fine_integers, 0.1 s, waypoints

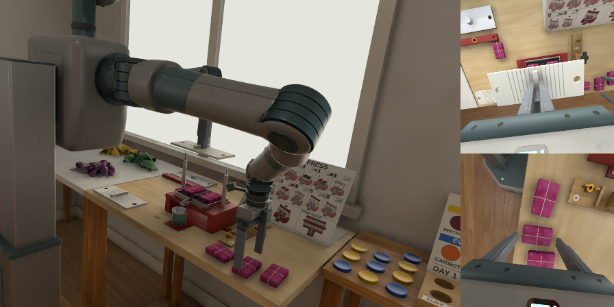R 312 -485 47, 0 0 -100, 100 6 0, 102. L 469 -114 289, -1 1 -100, -1 -100 -1, 11. Base. Camera -417 -927 542, 78 59 -22, 62 -77 11
31154,-48549,4708,-21583,-22805,-40,10189,46865,-11396,28934,-31300,97,143,1148,0,0,0

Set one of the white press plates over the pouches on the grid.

31154,-48549,4508,-21616,-22815,-60,10190,46402,-14333,27534,-31478,112,66,0,-32,-77,-3
